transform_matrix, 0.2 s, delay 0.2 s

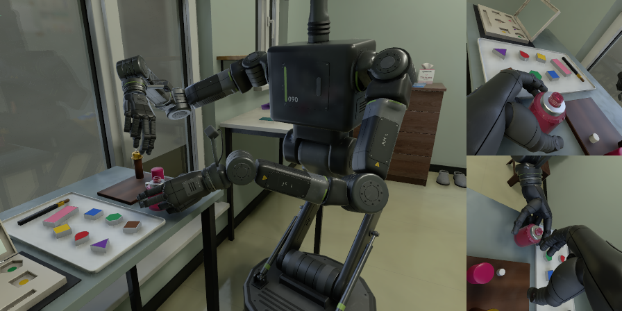R 525 -235 133, 26 -4 -97, 23 97 2, 61, tips 15 9 125, 24 87 126, 6 85 126, -10 40 66, -21 40 60. L 554 -130 37, 9 -89 -46, -99 -10 0, 73, tips 15 -3 125, 24 -92 126, 6 -90 125, -10 -40 66, -22 -39 59. Base. Camera 932 493 369, -69 -65 -32, -68 73 -2
right matrix: -0.940 0.225 0.256 0.525 0.224 0.974 -0.036 -0.235 -0.257 0.023 -0.966 0.133; gripper: 0.061; thumb: 0.015 0.009 0.125; index: 0.024 0.087 0.126; middle: 0.006 0.085 0.126; ring: -0.010 0.040 0.066; little: -0.021 0.040 0.060
left matrix: 0.043 -0.995 0.091 0.554 -0.454 -0.101 -0.885 -0.130 0.890 -0.003 -0.456 0.037; gripper: 0.073; thumb: 0.015 -0.003 0.125; index: 0.024 -0.092 0.126; middle: 0.006 -0.090 0.125; ring: -0.010 -0.040 0.066; little: -0.022 -0.039 0.059
base: 0.000 0.000 0.000

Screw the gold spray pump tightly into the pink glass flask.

right matrix: -0.959 0.282 0.010 0.498 0.282 0.959 -0.001 -0.311 -0.010 0.002 -1.000 0.125; gripper: 0.060; thumb: 0.015 0.012 0.125; index: 0.024 0.084 0.126; middle: 0.006 0.083 0.125; ring: -0.010 0.040 0.065; little: -0.021 0.040 0.058
left matrix: 0.044 -0.995 0.093 0.555 -0.454 -0.103 -0.885 -0.135 0.890 -0.003 -0.456 0.034; gripper: 0.069; thumb: 0.015 -0.005 0.125; index: 0.024 -0.089 0.126; middle: 0.006 -0.090 0.126; little: -0.021 -0.039 0.059
